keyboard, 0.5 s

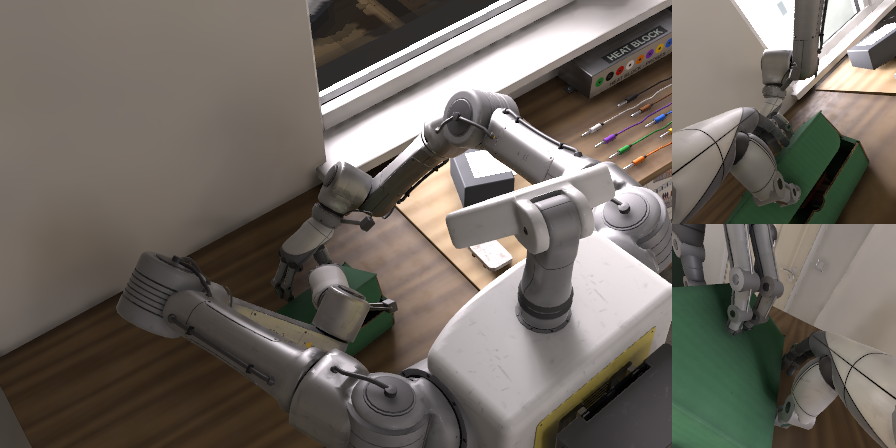R -192 1548 1175, -7 96 -28, -84 -21 -50, 55, tips 13 15 134, 25 86 136, 7 86 135, -11 44 71. L -124 1473 1084, -6 98 20, 27 21 -94, 58, tips 12 -12 134, 25 -86 136, 7 -86 135, -11 -43 71. Base. Camera 2383, -6 75 66, 100 8 0

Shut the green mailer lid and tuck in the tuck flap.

R> x1 thumb 0 1 1 L> d9 f24 s12 i6 j2 x16 thumb 0 -4 -1 index 0 1 0
